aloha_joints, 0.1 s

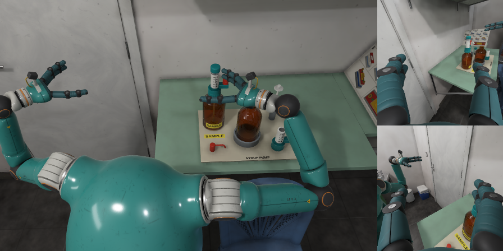R joints 41 67 24 127 122 -55 76, 396 -167 1235, 32 94 -7, 95 -32 -1, 126, tips 0 -75 146, 12 74 147, -12 74 147. L joints 32 53 66 138 -77 84 -93, 353 320 1234, 79 -61 -7, -61 -77 -20, 126, tips 0 75 145, 12 -74 147, -12 -74 147. Torso joints 433. Base. Camera -377 -264 1880, 66 17 -73, 21 -98 -3
[0.562, 0.928, 1.154, 2.401, -1.341, 1.464, -1.626, 1.00, 0.000, 0.075, 0.145, 0.012, -0.074, 0.147, -0.012, -0.074, 0.147, 0.720, 1.161, 0.422, 2.225, 2.126, -0.968, 1.332, 1.00, 0.000, -0.075, 0.146, 0.012, 0.074, 0.147, -0.012, 0.074, 0.147, 0.433, 0.000, 0.000, 0.000]

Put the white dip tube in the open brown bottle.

[0.562, 0.928, 1.153, 2.400, -1.342, 1.464, -1.627, 1.00, 0.000, 0.075, 0.145, 0.012, -0.074, 0.147, -0.012, -0.074, 0.147, 0.721, 1.161, 0.420, 2.224, 2.126, -0.968, 1.332, 1.00, 0.000, -0.075, 0.146, 0.012, 0.074, 0.147, -0.012, 0.074, 0.147, 0.433, 0.003, -0.007, 0.017]
